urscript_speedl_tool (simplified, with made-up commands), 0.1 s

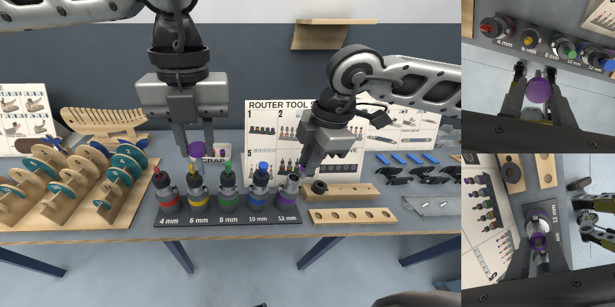R 185 268 262, 0 100 0, 6 0 -100, 23. L -60 177 214, 0 100 0, 100 0 7, 33. Base. Camera 464, 0 66 75, 100 0 0

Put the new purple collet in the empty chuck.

right: speedl(in_tool([-0.024, -0.005, -0.003, 0.00, 0.00, 0.00]), a=5)
right: rq_move(255)
left: speedl(in_tool([0.000, 0.000, 0.000, 0.00, 0.00, 0.00]), a=5)
left: rq_move(202)
set_base([0.000, 0.000, 0.00])
